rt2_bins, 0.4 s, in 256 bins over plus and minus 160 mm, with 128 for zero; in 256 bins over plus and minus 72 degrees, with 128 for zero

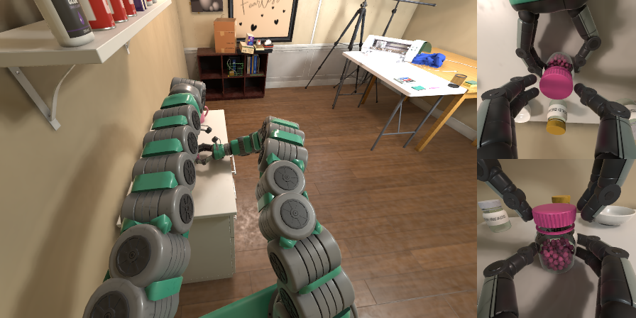R 764 -75 32, 24 95 -17, 97 -25 0, 52, tips 0 -34 145, 12 34 146, -12 35 146. L 765 -66 91, 16 15 -98, -92 39 -9, 56, tips 0 36 145, 12 -38 147, -12 -36 147. Camera 28 -29 677, 68 -25 -68, -34 -94 0

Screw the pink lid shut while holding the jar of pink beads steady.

0 128 128 128 128 128 128 180 128 128 128 128 128 128 128 128 128 128 128 129 114 131 195 129 128 128 128 128 129 128 128 128 128
